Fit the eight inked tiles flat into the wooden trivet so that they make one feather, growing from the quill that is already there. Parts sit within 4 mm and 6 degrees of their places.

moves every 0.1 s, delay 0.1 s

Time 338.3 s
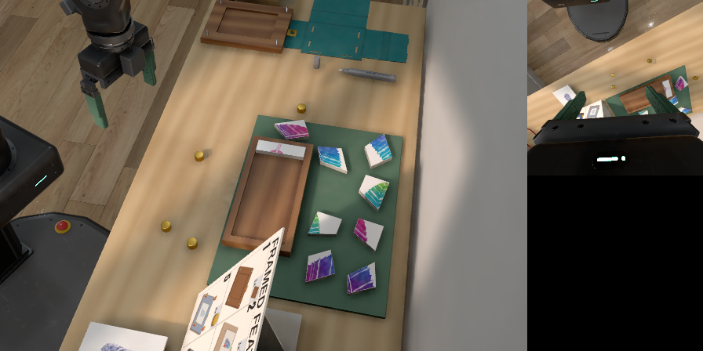C551 R442683437500600500554500584110e357596460

hold
B503504505
B512514519
B522526535
B528534545
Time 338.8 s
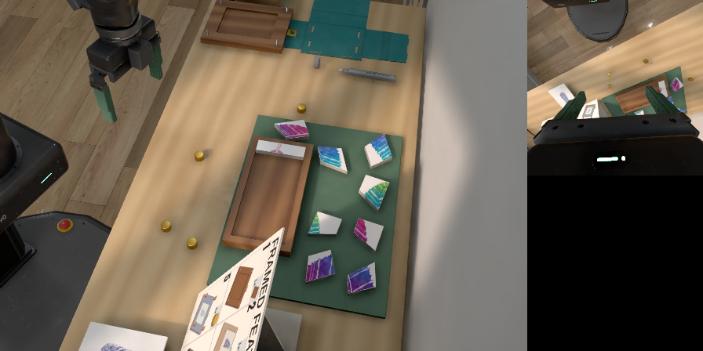C551 R450683445500600500549500587110e365596463

R503501501 B529536547
B525531541
B517520528
hold
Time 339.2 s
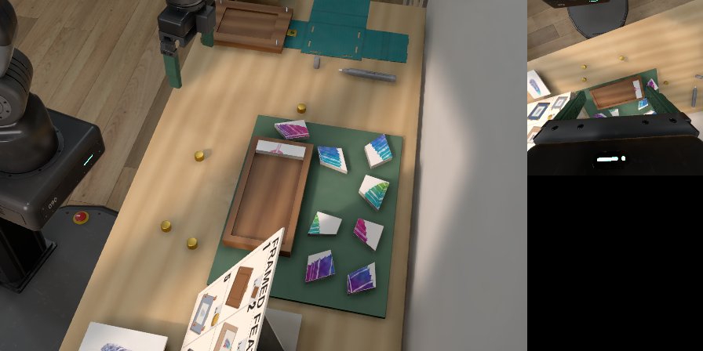C551 R470684466499600500538501592110e381596472

hold
hold
hold
hold
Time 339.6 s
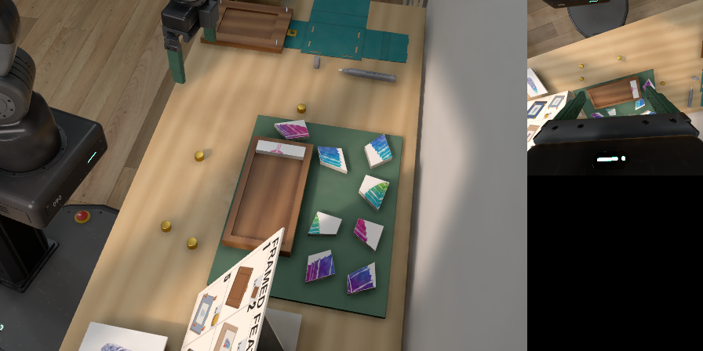C551 R469683465500600500538500593110e381596472

hold
hold
R503501502500499500460
R508503504500497500460
R514507508500494500460
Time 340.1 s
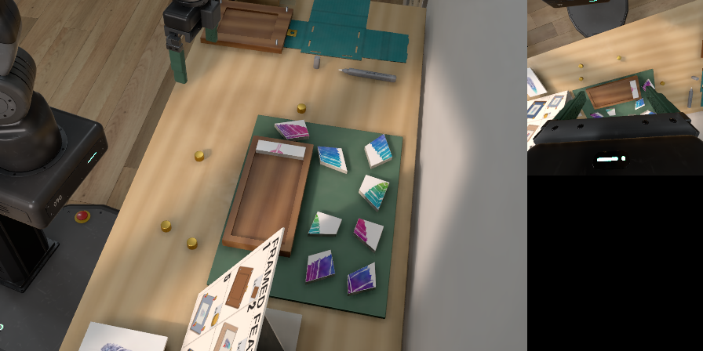C551 R470684466500600500537500593110e383596472

R519512511500493500500
R525519513500491500460
R528525515500489500476
R529531516500489500500
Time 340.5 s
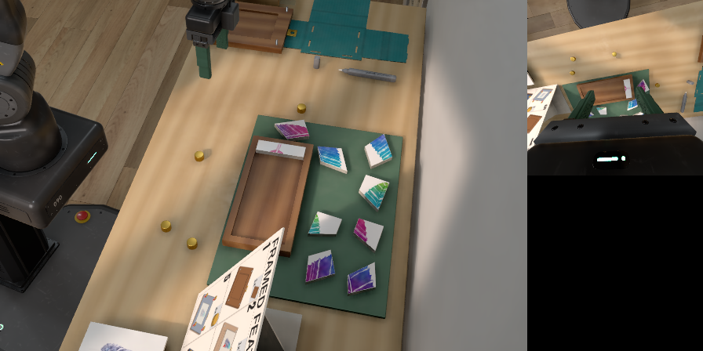C551 R479690471499600500525500597062e396598475

R529534516500489499500
R529538516501489499500
R529541516501489499500
R529544516500489499500
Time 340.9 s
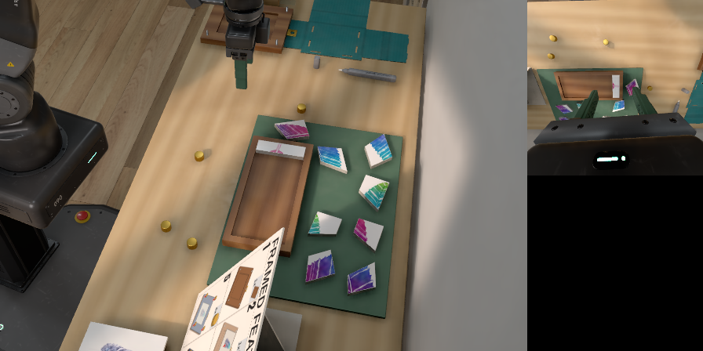C551 R492707479499600500508500600062e414604480

R529546516500489499500
R528549516500490500500
R528551516500490499500
R525548514501490499500
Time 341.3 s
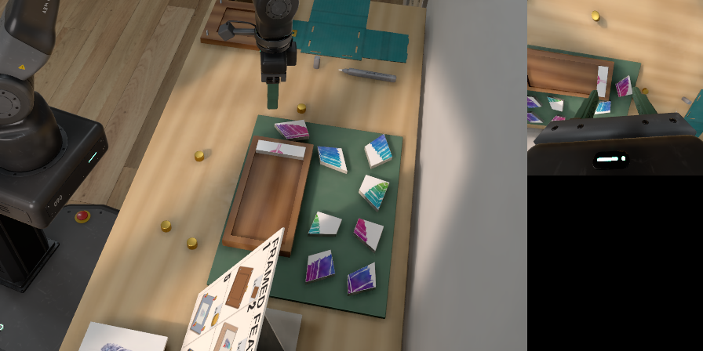C551 R505728486499600499492500600062e434615486

R521541511501492499500
R515530508500494499500
R509519505500496499500
R504509502
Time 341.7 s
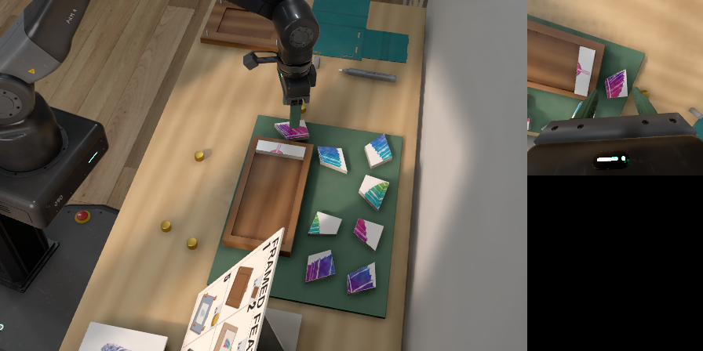C551 R514744491500600500480500598062e445625490

hold
hold
hold
hold
hold
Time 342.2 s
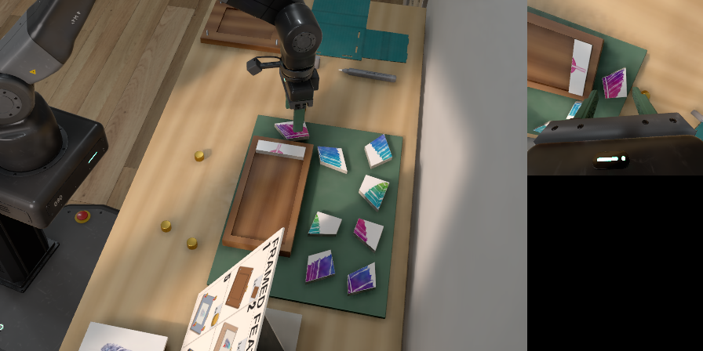C551 R515746491500600500480500598062e446625490

R498498500
hold
R498498499
R499499499
hold
R499501500
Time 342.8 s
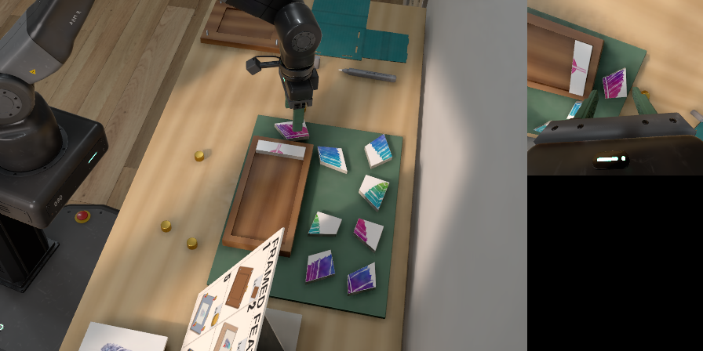C551 R515746491500600500480500598062e445625490

R499509499
R500517499
R500519499
R499515500
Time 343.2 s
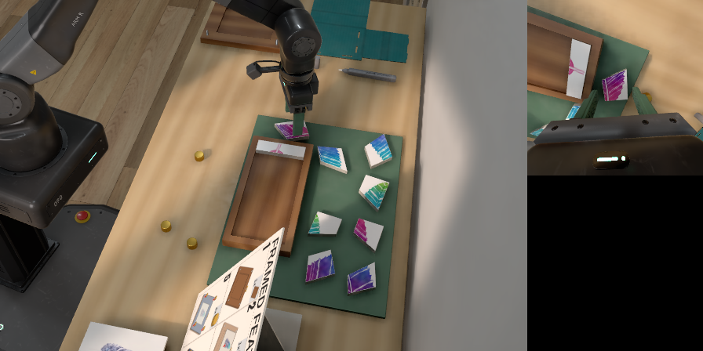C551 R515752491500600500480500598062e449628491

R499509500
R499505500500500500485
R499503499
hold
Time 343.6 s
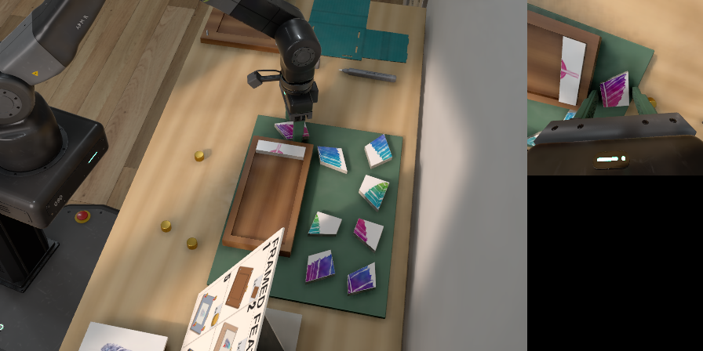C551 R515755491500600500480500598062e450630491

hold
R499497500500500500495
R499492500
R498485499500499500500
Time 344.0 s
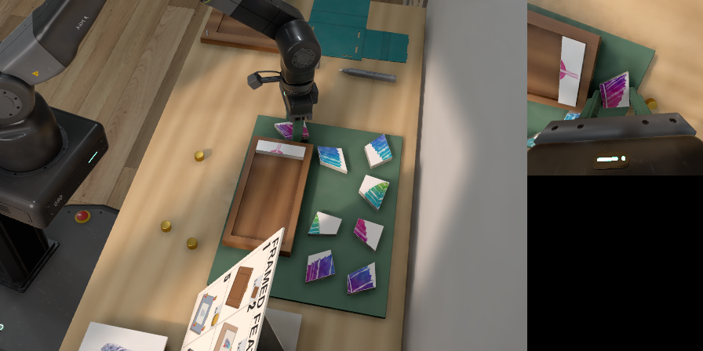C551 R515755491500600500480500598050e450629491

R496476495500495500500
R494471491500489500500
R491476485500482500500
R487487479500475500500
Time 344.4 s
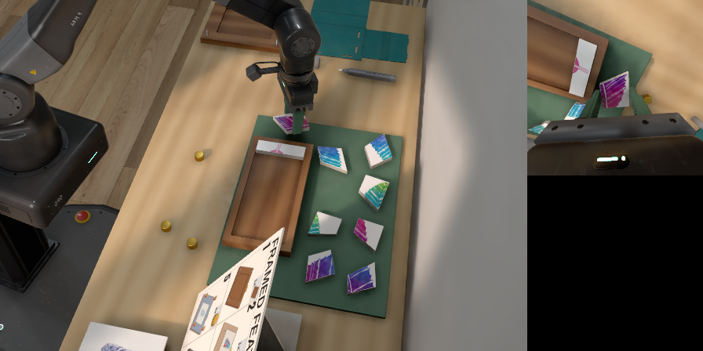C551 R513745489500600500468500595050e444623488

R484494473500469500500
R482497469500465500500
R481498469500463500500
R482500469500463500500
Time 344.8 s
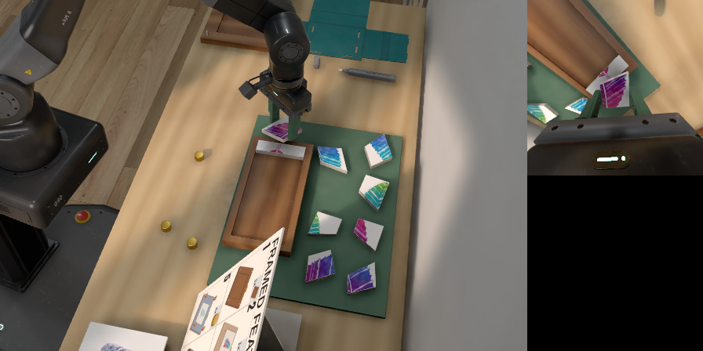C551 R507742477500600500427500569050e440619481

R484502472500466500500
R485505476500471500500
R489509483499479500500
R493511489499487500500
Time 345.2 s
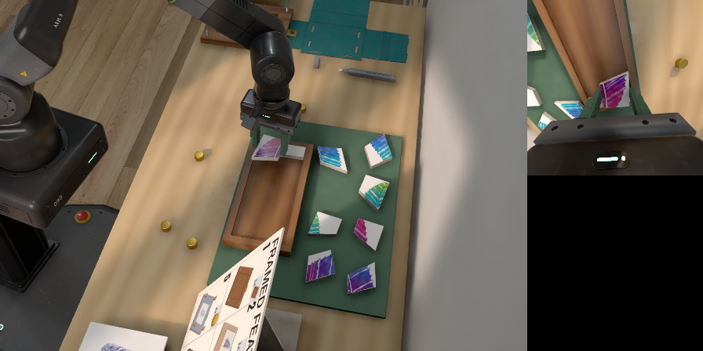C551 R500745464500600500403500525050e439618476

R496507495500493500500
hold
hold
R499499500
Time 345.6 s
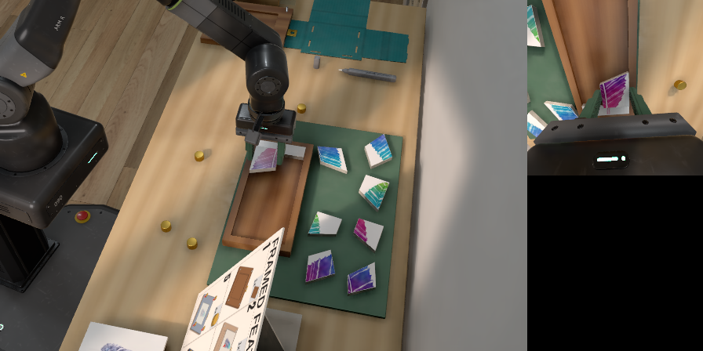C551 R499747463500600500402500518050e440618476

hold
R499501500500501499500
R499503501
R499504501
R499505500
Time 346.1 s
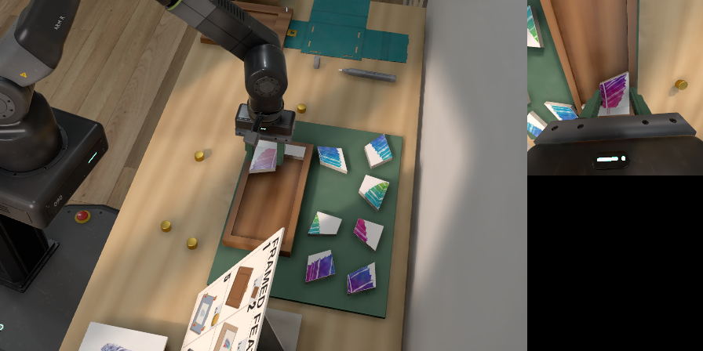C551 R499748463500600500402500519050e441619476

R498505500
R498504500
R498503501
R498503501
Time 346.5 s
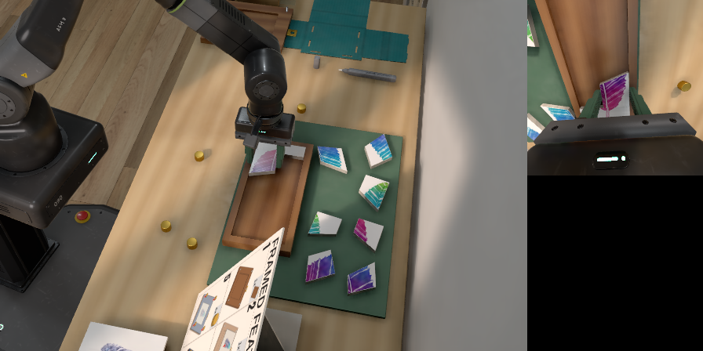C551 R499751464500600500402500519050e442620476

R498501501
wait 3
R499499500500500500510
R499499500500500500507
hold
hold
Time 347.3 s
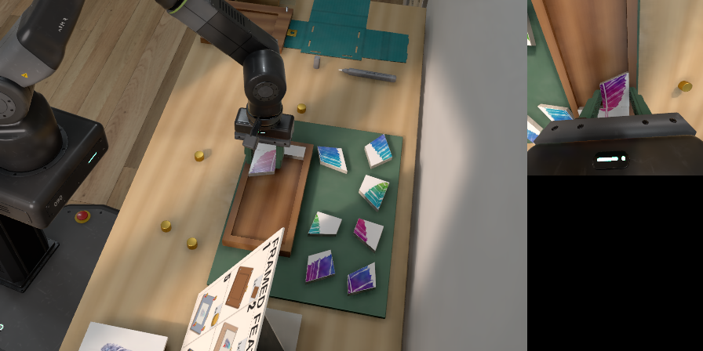C551 R499751464500600500402500519050e442620476

hold
hold
R499496500
R499491500
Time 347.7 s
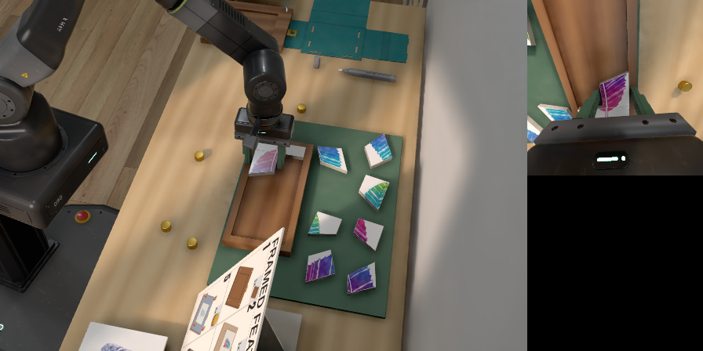C551 R499751464500600500402500519057e442620476

R502486497500500500512
R507483492
R516485485500502500500
R525490479500503500500
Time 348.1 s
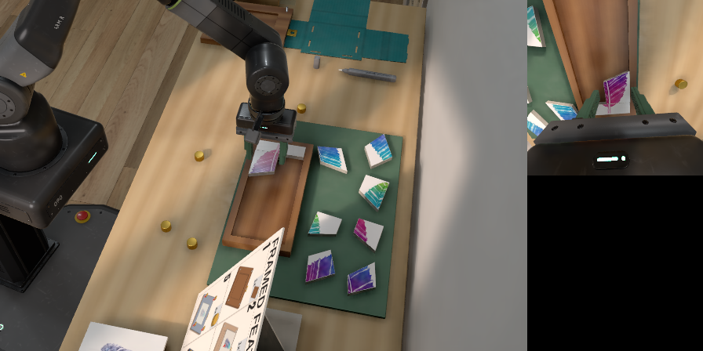C551 R502745462500600500402500520061e440619474

R533495473500503500500
R539497466500504500500
R543498463500504500500
R544499463500504499500
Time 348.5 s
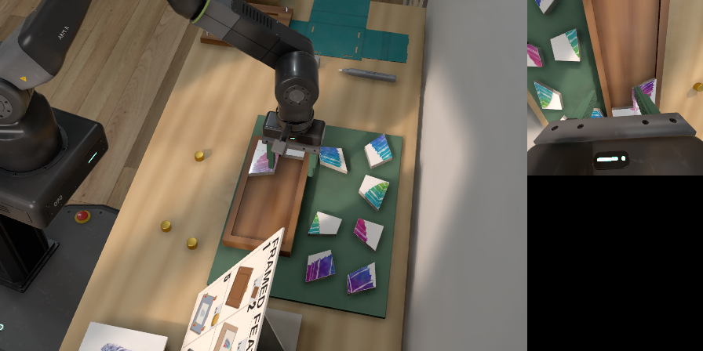C551 R518743449500600500403500525069e450627467

R543499464500504499500
R543500463499504500500
R541502465499504500500
R536503470500504499500
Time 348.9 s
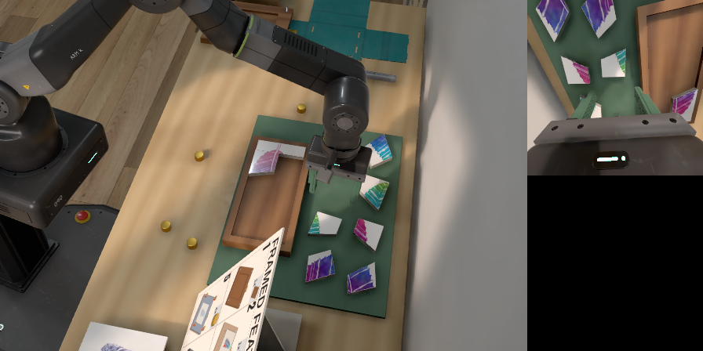C551 R540744432499600500405499532069e462643459

R528504476500503499500
R519506484500502499500
R511506491
hold
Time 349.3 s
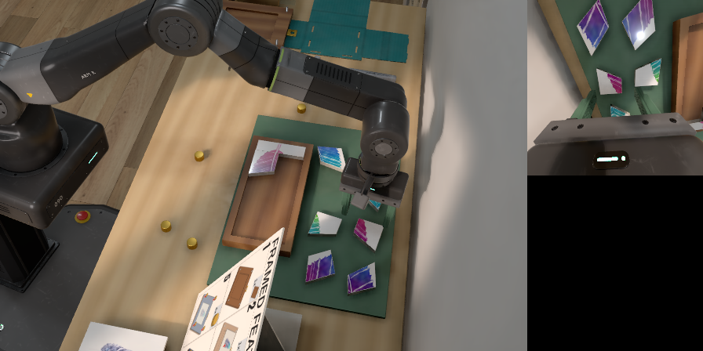C551 R549746424500600500406499535069e468654455

hold
R499499500
hold
R499504500
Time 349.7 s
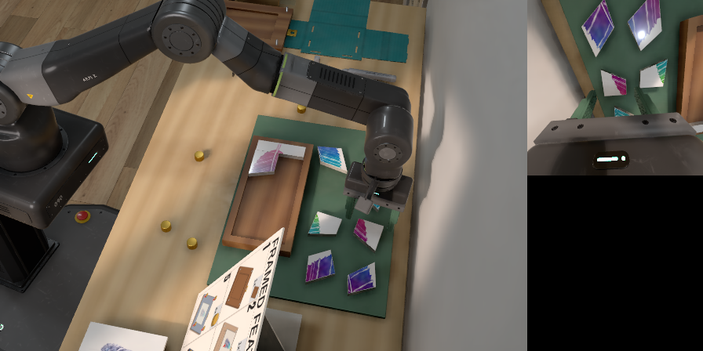C551 R550746424500600500406500535069e468654455

R499512499500501500500
R499516499
R499515500
R499512500
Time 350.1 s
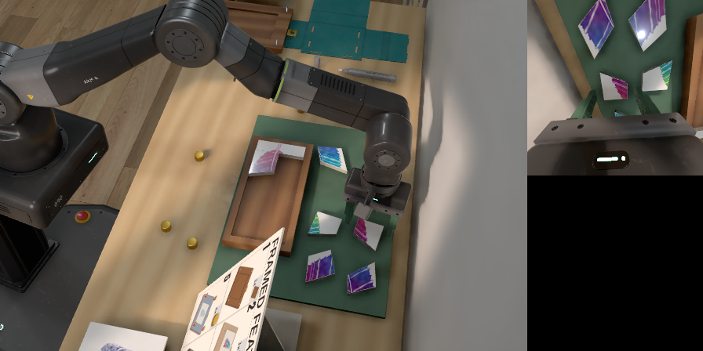C551 R550752423500600500407500536069e470657454

R499508500
R499504500499500500478
hold
hold
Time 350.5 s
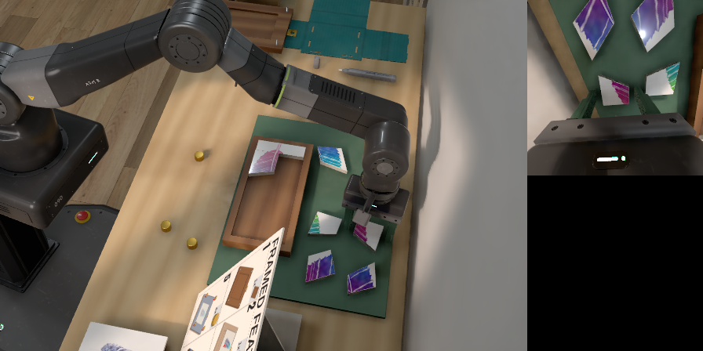C551 R550755424500600499407500536069e471659454

hold
hold
hold
R499495500500500499495
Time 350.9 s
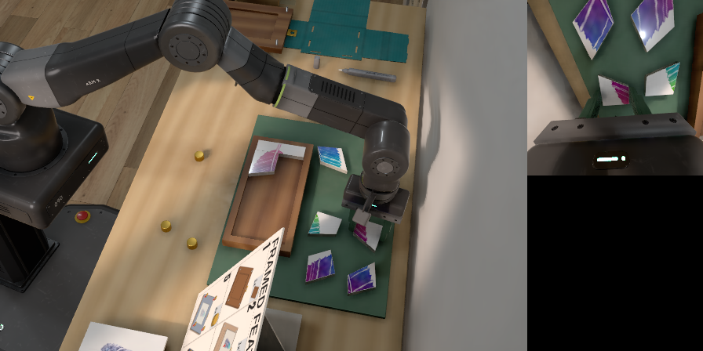C551 R550755424500600499407500536051e471659454

R499489500
R496480503501500500500
R491472508501499501500
R484472517501498502500
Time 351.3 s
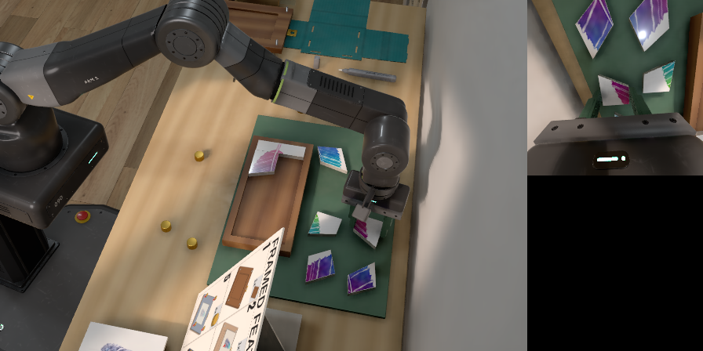C551 R548747425500600500406500535050e468653455

R475482526501497504500
R467491533501496505500
R462496539502495505500
R459498543502494505500
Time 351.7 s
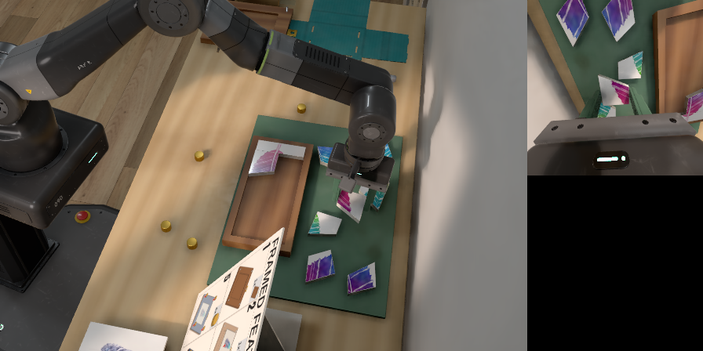C551 R537743437495600501405495531050e460640462

R458499544502494506500
R460501541502495506500
R465503535501496505500
R472505527501497504500
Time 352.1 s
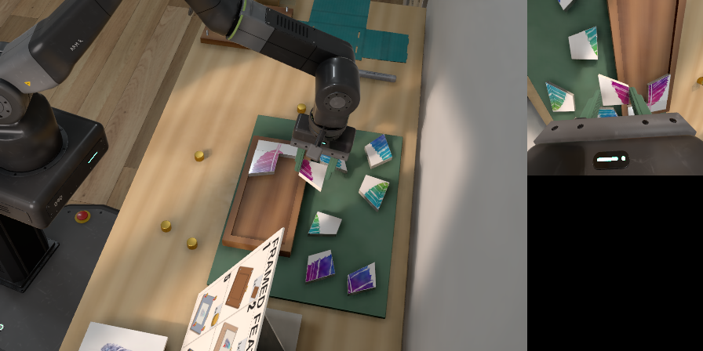C551 R517743457486599503403485522050e453630471

R480508519501498503500
R488507511
R495503505
hold
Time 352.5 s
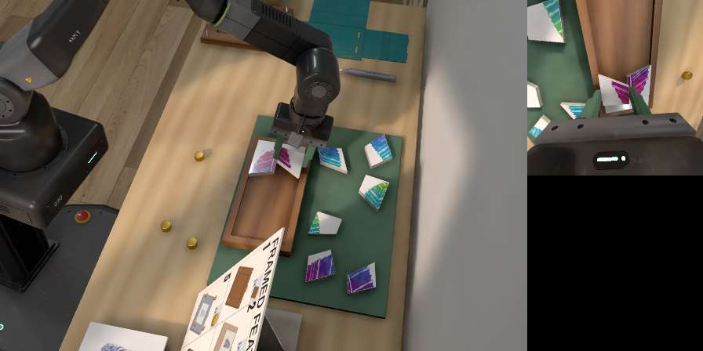C551 R512746462483598503404483520050e452629474

hold
hold
R499501499500499500500
R500503498501498500500
R500504499
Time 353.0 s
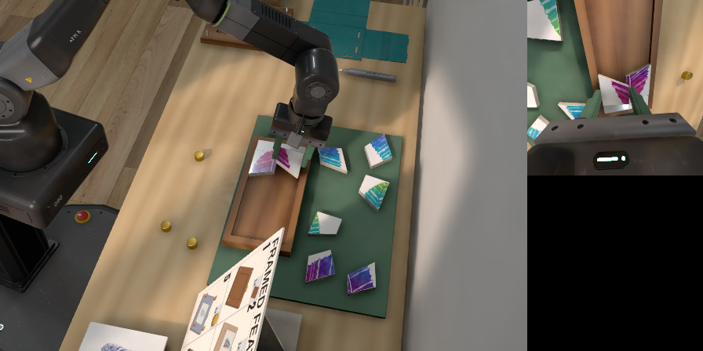C551 R512747462483598503403482518050e452630474

R499505499
R499504499
R500503499500500499500
R500502500499500497500
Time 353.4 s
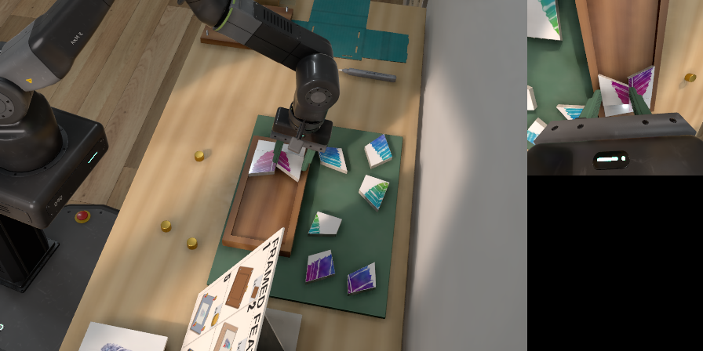C551 R512749462483598504403483518050e453631474

R500501501499500495500
R500501501499500493500
R500502501498500492500
hold
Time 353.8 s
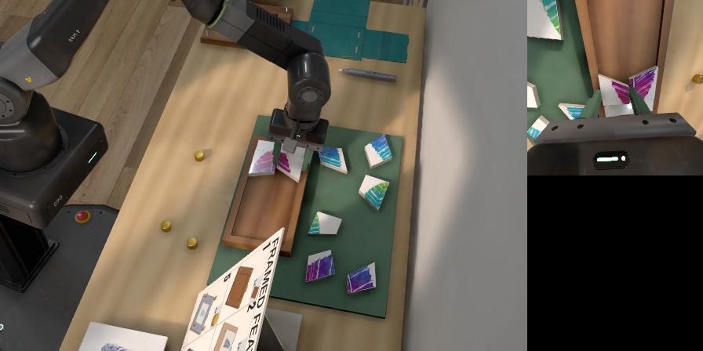C551 R512750462492600502402492519050e451628475

R500500501
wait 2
R499499500
hold
R499499500500500500500
hold
R499499500500500500510
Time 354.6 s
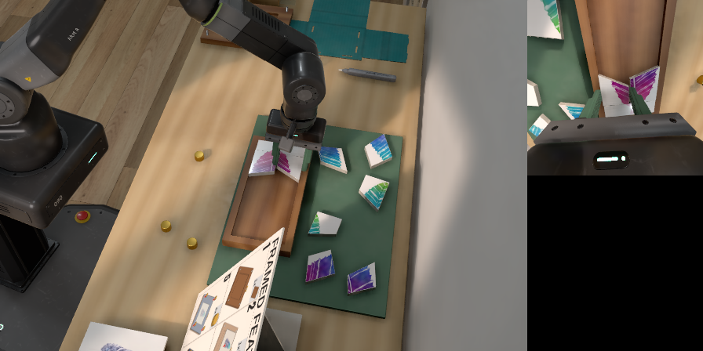C551 R512751463493600501402493519050e451628475

R499499500500500500507
hold
hold
hold
R499495499
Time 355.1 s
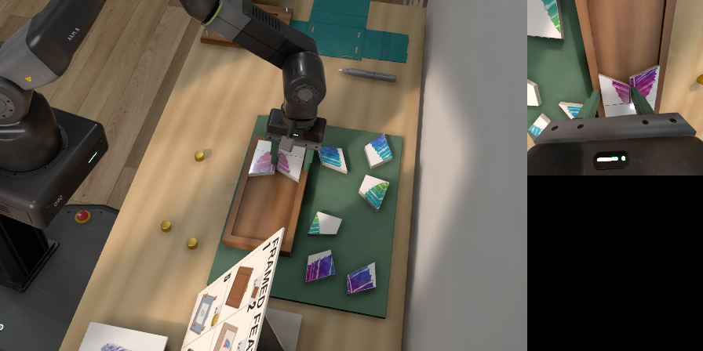C551 R512751463493600501402493519057e451628475

R499489499500500499512
R500485494500502499500
R501484488500506499500
R504488477500512499500
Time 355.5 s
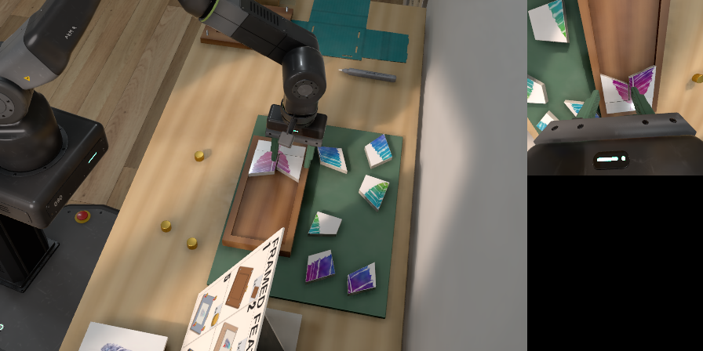C551 R513745460494600501403494523059e448625474

R506493467500517499500
R509497457500521499500
R510497451500525498500
R510498448499527498500
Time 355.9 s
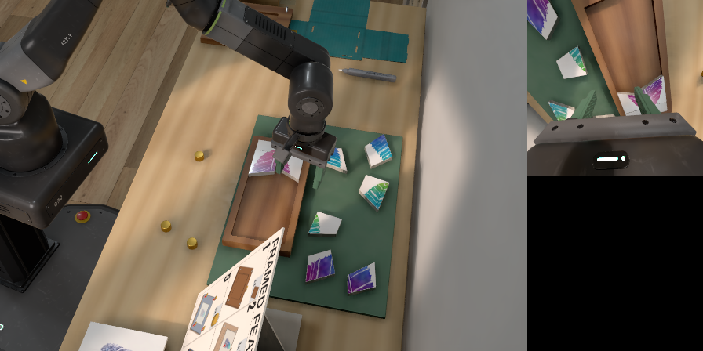C551 R517743442497600503415496552069e450627464

R510499448499527499500
R511500448499527499500
R510501448498526499500
R509502453498524499500
